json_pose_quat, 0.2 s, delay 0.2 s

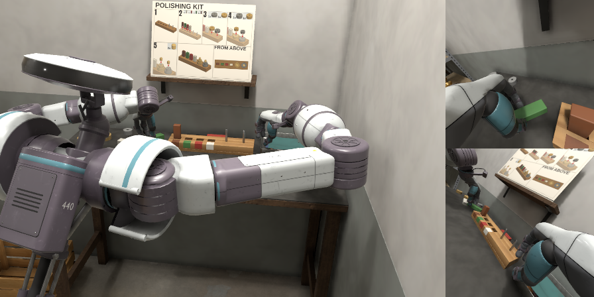R 882 -249 909, 24 29 -93, 59 71 38, 25, tips 21 35 153, 30 80 155, 5 81 154. L 811 241 852, 20 -9 -98, -43 -90 -1, 25, tips 21 -36 153, 29 -81 154, 6 -81 154. Base. Camera -619 -655 1582, 84 33 -43, 37 -93 3
{"right": {"position": [0.882, -0.249, 0.909], "rotation": [0.063, 0.335, 0.922, 0.183], "gripper": 0.025, "thumb": [0.021, 0.035, 0.153], "index": [0.030, 0.080, 0.155], "middle": [0.005, 0.081, 0.154]}, "left": {"position": [0.811, 0.241, 0.852], "rotation": [0.021, 0.969, -0.222, 0.109], "gripper": 0.025, "thumb": [0.021, -0.036, 0.153], "index": [0.029, -0.081, 0.154], "middle": [0.006, -0.081, 0.154]}, "base": [0.000, 0.000, 0.000]}

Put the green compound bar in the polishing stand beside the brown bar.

{"right": {"thumb": [0.021, 0.036, 0.153], "middle": [0.006, 0.082, 0.154]}, "left": {"position": [0.795, 0.236, 0.878], "rotation": [0.006, 0.954, -0.290, 0.073], "gripper": 0.010, "thumb": [0.023, -0.052, 0.148], "index": [0.029, -0.070, 0.151], "middle": [0.006, -0.076, 0.152]}}
